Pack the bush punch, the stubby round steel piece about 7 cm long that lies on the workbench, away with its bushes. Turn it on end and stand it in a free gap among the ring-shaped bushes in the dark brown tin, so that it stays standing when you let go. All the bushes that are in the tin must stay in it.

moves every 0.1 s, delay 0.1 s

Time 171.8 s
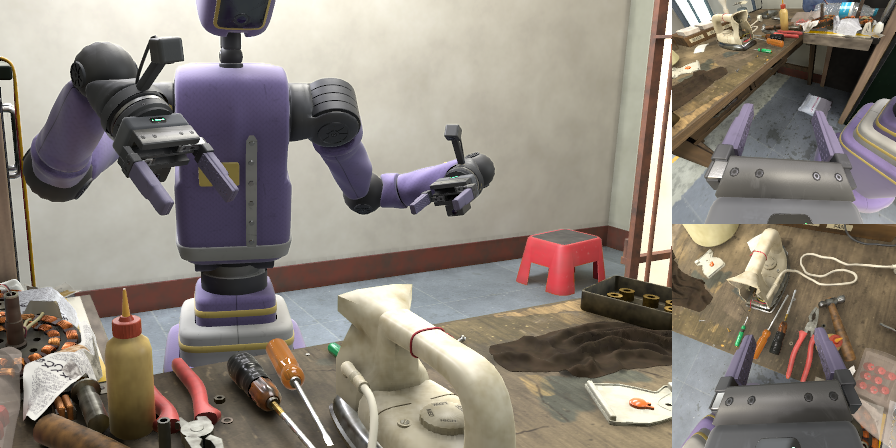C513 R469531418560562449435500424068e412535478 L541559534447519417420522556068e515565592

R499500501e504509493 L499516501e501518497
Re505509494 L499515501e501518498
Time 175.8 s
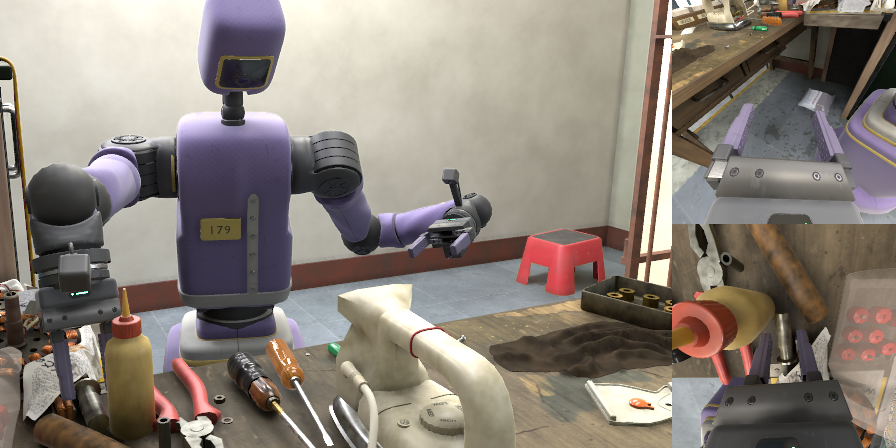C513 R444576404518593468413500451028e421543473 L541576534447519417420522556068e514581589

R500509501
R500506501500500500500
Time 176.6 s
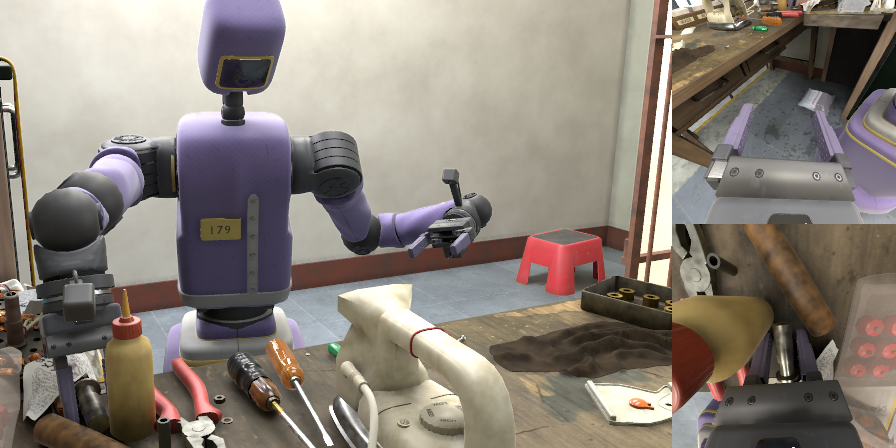C513 R445580403518593468413500451028e423543473 L541576534447519417420522556068e514581589

R499500503500500500494
R499499503
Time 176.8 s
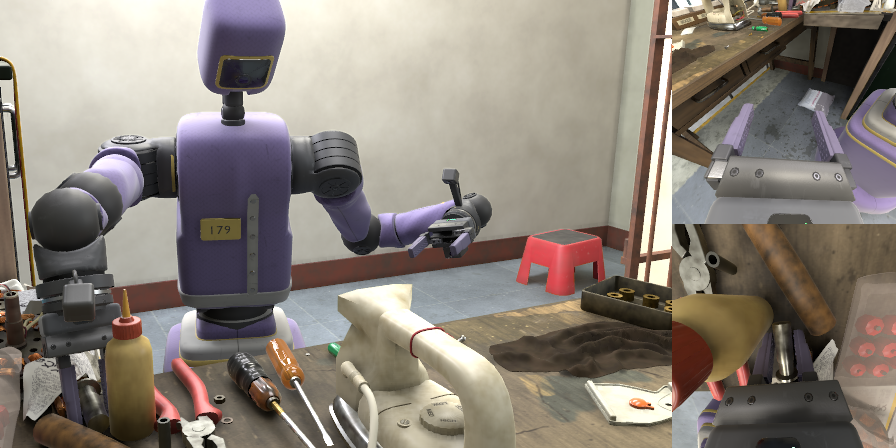C513 R445580403518593468413500451020e423543473 L541576534447519417420522556068e514581589

R499499503500500500494
hold
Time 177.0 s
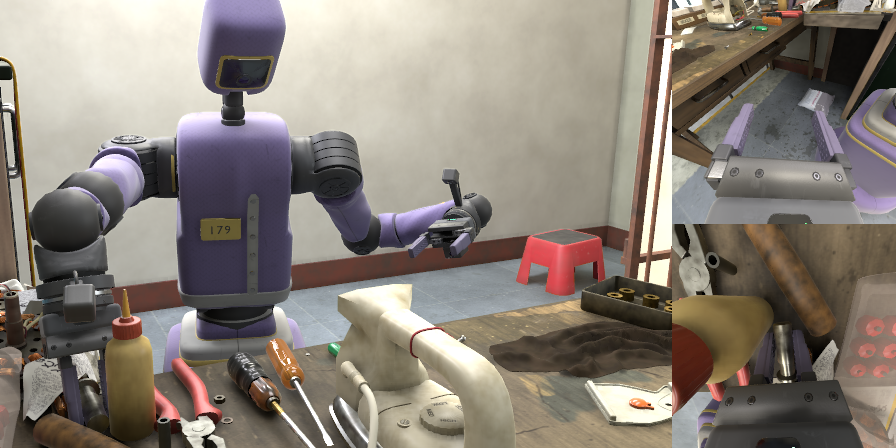C513 R445580403518593468413500451020e424542473 L541576534447519417420522556068e514581589

hold
hold
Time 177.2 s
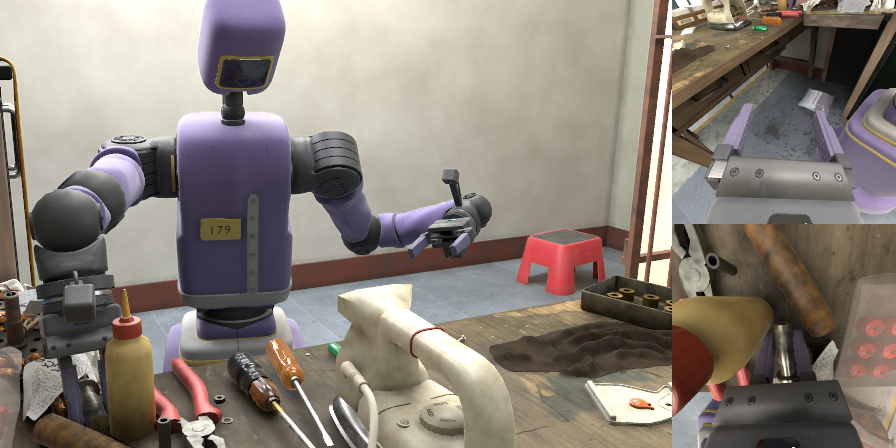C513 R445580403518593468413500451020e424542473 L541576534447519417420522556068e514581589

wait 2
R498494504500500499490 L499497499500500499477
R498488504 L498495496e503495504
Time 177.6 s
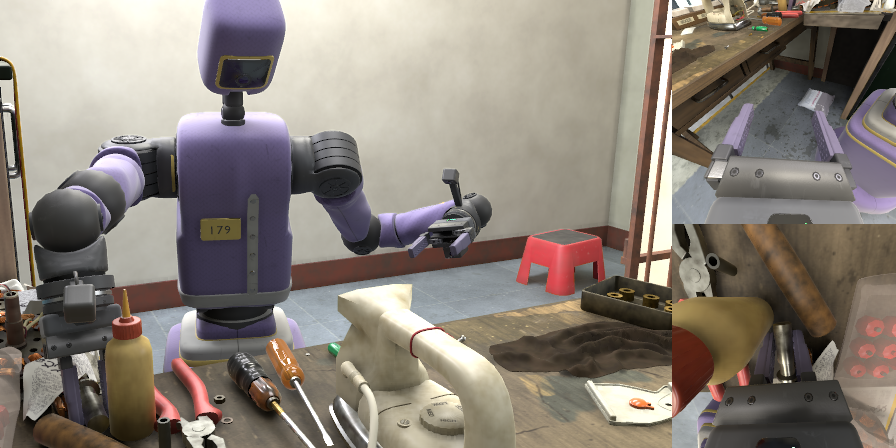C513 R445579403518593468413500451020e423542473 L541575534447519417420523556068e514581589

R498479506 L496493492501500499500e504491507
R497471509 L496491490502500499500e505493504
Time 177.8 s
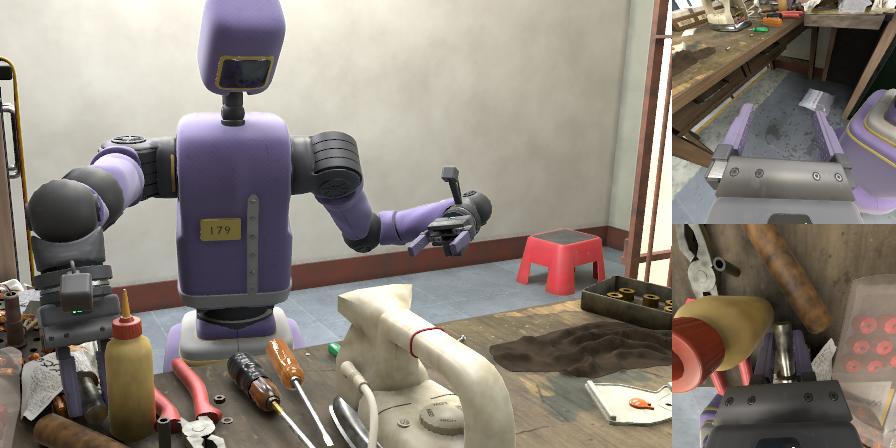C513 R445575403519593468413501451020e423541473 L541574532447520417420523556054e515579591

R495463514500501500500 L495488487502500499500e508496500
R496461521502502499500 L494486484502501498500e510497499
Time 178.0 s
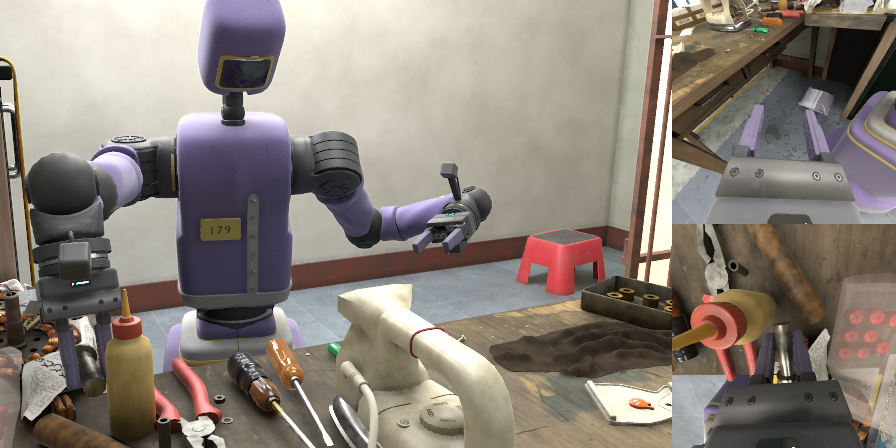C513 R444567405518593468412500452019e419539473 L540572529447522418421522557045e516578591

R502469526507505497500 L493483480502501497500
R509479527512509495500 L493481478502500497500
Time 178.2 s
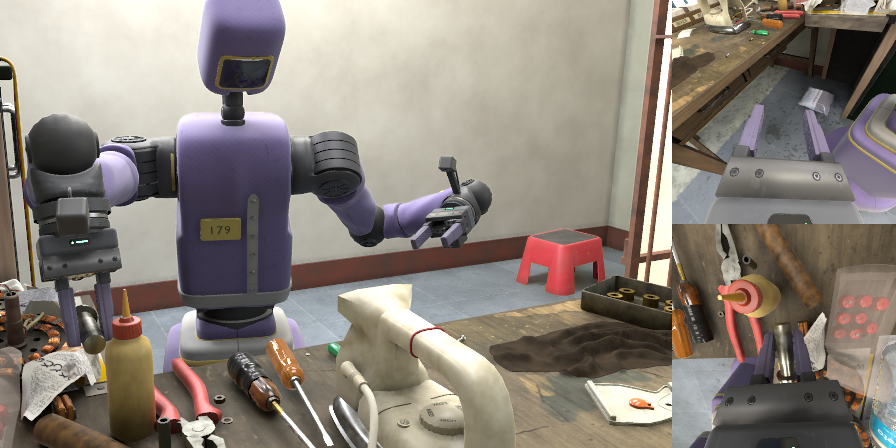C513 R445560411519594471411504455019e417538473 L538568525447525419422523558045e519577591

R514488525514511494500 L492480476503500497500
R516493524515511494500 L492480475503501497500
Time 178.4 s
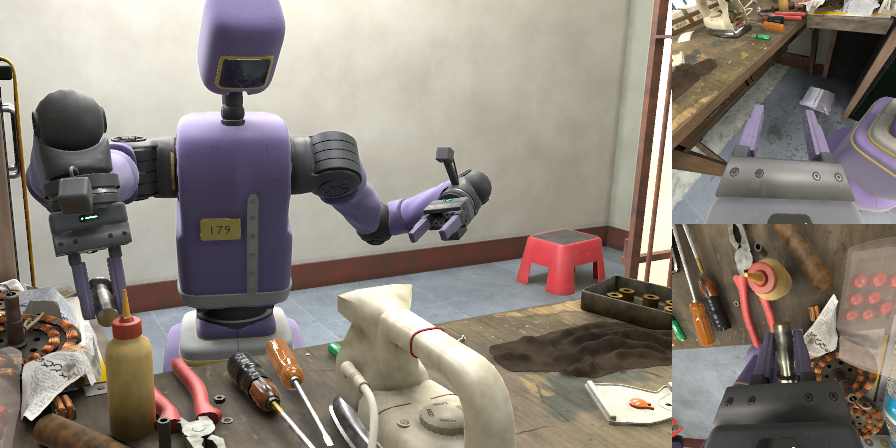C513 R448557415521595479408512463019e419536473 L536564519448528420422523559045e523576590

R516495523515511494500 L491479474503501497500
R516497522514511494500 L491479475503501497500e530489487
